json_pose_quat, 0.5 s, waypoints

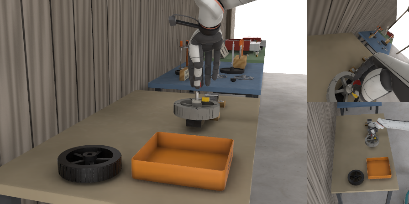R 799 -255 162, 0 -1 -100, 56 -83 0, 10, tips 22 54 175, 30 85 178, 5 85 178, -17 79 173, -40 82 155. Camera 269 808 382, 54 -81 -24, -83 -55 0
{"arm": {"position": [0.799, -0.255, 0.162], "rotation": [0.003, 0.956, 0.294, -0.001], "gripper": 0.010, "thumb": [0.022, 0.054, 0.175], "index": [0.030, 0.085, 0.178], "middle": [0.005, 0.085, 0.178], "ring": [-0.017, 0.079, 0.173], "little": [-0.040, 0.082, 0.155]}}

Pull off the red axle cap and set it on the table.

{"arm": {"position": [0.799, -0.255, 0.176], "gripper": 0.000, "thumb": [0.028, 0.101, 0.150], "index": [0.028, 0.056, 0.165], "middle": [0.007, 0.069, 0.170], "ring": [-0.018, 0.079, 0.173]}}
